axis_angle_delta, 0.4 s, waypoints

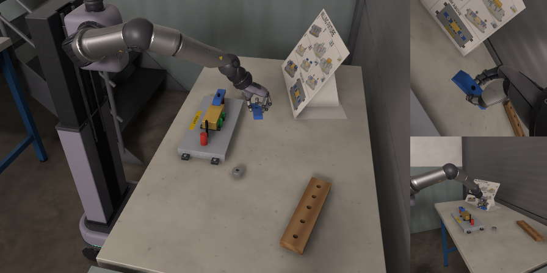R 633 -77 981, 1 0 -100, 97 25 1, 25, tips 12 19 105, 20 56 106, 4 56 105, -8 34 49. Base. Camera 749 -1165 1700, -21 76 -61, 97 24 -4

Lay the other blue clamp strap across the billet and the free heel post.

position: -8.3 -5.5 5.0; rotation: 0.00 0.06 -1.00 8.3; gripper: 1.0; thumb: 0.2 2.3 -0.7; index: -0.1 -1.3 -0.4; middle: 0.0 -1.0 -0.4; ring: 0.0 0.0 -0.1
base: 0.0 0.0 0.0
